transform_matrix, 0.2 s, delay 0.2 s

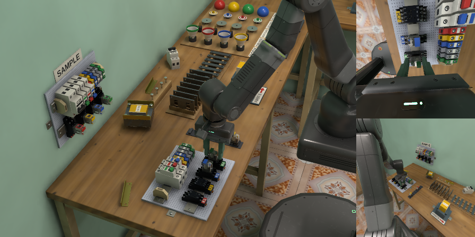R 397 312 68, 0 0 -100, 100 0 0, 34. Base. Camera 48 1303 1058, 33 -70 -63, -92 -40 -3
matrix: 0.001 1.000 0.004 0.397 1.000 -0.001 0.000 0.312 0.000 0.004 -1.000 0.068; gripper: 0.034
base: 0.000 0.000 0.000

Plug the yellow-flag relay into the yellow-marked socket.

matrix: 0.001 1.000 0.003 0.396 1.000 -0.001 -0.003 0.305 -0.003 0.003 -1.000 0.095; gripper: 0.038
